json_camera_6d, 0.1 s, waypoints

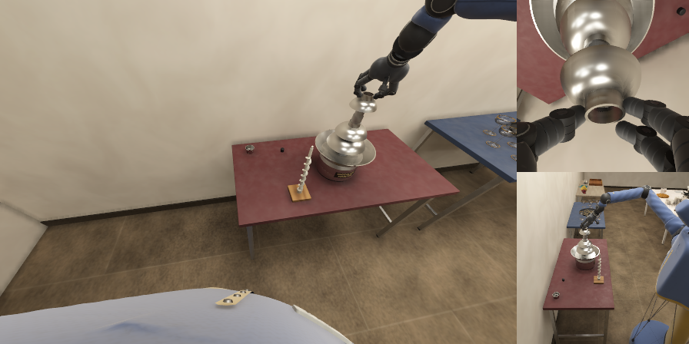R 458 -326 707, 16 13 98, -90 -40 20, 36, tips 0 -30 177, 15 32 178, -15 26 177. Base. Camera 768, -1 -67 -74
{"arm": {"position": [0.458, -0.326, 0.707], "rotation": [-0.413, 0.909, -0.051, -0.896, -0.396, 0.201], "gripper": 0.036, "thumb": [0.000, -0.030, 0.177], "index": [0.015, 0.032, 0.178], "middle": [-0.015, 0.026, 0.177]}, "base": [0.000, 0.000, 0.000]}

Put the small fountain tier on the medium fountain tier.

{"arm": {"position": [0.457, -0.314, 0.718], "rotation": [-0.411, 0.910, -0.049, -0.898, -0.395, 0.196], "gripper": 0.021, "thumb": [0.000, -0.025, 0.176], "index": [0.015, 0.024, 0.177], "middle": [-0.015, 0.026, 0.177]}, "base": [0.000, 0.000, 0.001]}
